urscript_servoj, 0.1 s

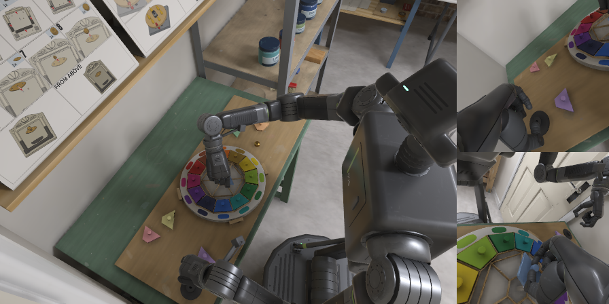R joints 44 32 -43 85 86 -93 -74, 428 -144 75, 0 0 -100, -37 93 0, 2, tips 18 34 106, 18 57 108, 7 45 63, -10 43 56, -22 42 51. L joints 16 11 -5 118 21 -95 -5, 442 189 106, 0 1 -100, -94 34 0, 14, tips 17 -27 106, 17 -68 108, 6 -44 74, -10 -40 66, -21 -39 59. Torso joints 387. Base. Camera 268 398 1051, 14 -56 -82, -98 -16 -6
servoj([0.7735, 0.5534, -0.7501, 1.4774, 1.5091, -1.6165, -1.2988]) # right
rq_move(250) # right
set_thumb([0.018, 0.034, 0.106]) # right
set_index([0.018, 0.057, 0.108]) # right
set_middle([0.007, 0.045, 0.063]) # right
set_ring([-0.010, 0.043, 0.056]) # right
set_little([-0.022, 0.042, 0.051]) # right
servoj([0.2710, 0.1989, -0.0863, 2.0680, 0.3585, -1.6619, -0.0946]) # left
rq_move(217) # left
set_thumb([0.017, -0.027, 0.106]) # left
set_index([0.017, -0.068, 0.108]) # left
set_middle([0.006, -0.044, 0.074]) # left
set_ring([-0.010, -0.040, 0.066]) # left
set_little([-0.021, -0.039, 0.059]) # left
set_torso([0.387])
set_base([0.000, 0.000, 0.0000])

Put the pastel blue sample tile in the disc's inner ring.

servoj([0.8478, 0.4439, -0.8257, 1.3266, 1.4979, -1.6927, -1.4913]) # right
rq_move(255) # right
set_thumb([0.018, 0.039, 0.104]) # right
set_index([0.019, 0.050, 0.105]) # right
servoj([0.2701, 0.1987, -0.0858, 2.0695, 0.3594, -1.6625, -0.0943]) # left
rq_move(216) # left
set_thumb([0.017, -0.027, 0.107]) # left
set_index([0.017, -0.068, 0.107]) # left
set_ring([-0.010, -0.041, 0.066]) # left
